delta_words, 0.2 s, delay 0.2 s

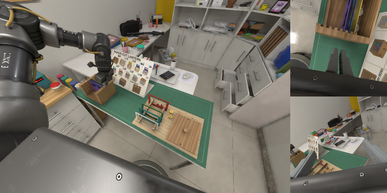R 530 260 131, -27 7 96, 96 15 26, 110. L -272 451 501, -28 95 17, 49 -1 87, 6. Base. Head 18 49. Camera 644, 0 76 65, 100 0 0

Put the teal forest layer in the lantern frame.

R right 0 L right 90 down 8 near 58 tipnear 1 tipright 1 open 2 E500500
